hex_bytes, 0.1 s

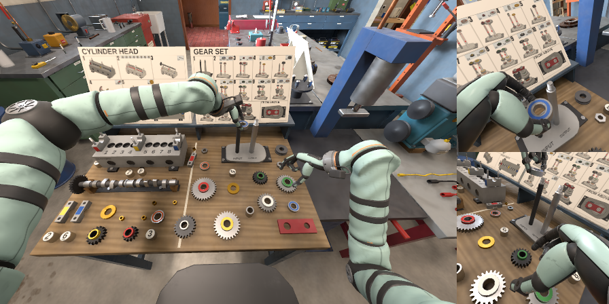R 193 415 268, -47 86 -18, -36 0 93, 37, tips 13 5 105, 12 73 105, 5 37 62. L 47 324 418, 50 86 -8, -15 -1 -99, 20, tips 13 -17 104, 12 -62 105, 5 -37 53. Base. Head -1 41. Camera 549, 0 75 66, 100 0 0

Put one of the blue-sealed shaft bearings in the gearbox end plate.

8008008008008008008938008008008008008008008008007DE74B7E384E804779EE9800800800800800800800800800800800800800800
